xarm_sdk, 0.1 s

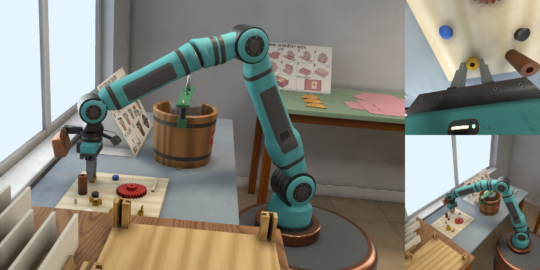R 727 382 33, 0 0 -100, -17 99 0, 29. Base. Camera 168 1664 645, 15 -94 -31, -98 -18 8
arm.set_servo_cartesian([727.3, 382.4, 33.2, -179.9, 0.3, -170.3])
arm.set_gripper_position(221)
base.move(0.0, 0.0, 0.0)

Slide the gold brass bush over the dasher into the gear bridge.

arm.set_servo_cartesian([727.4, 382.5, 35.5, -179.9, 0.3, -170.4])
arm.set_gripper_position(0)
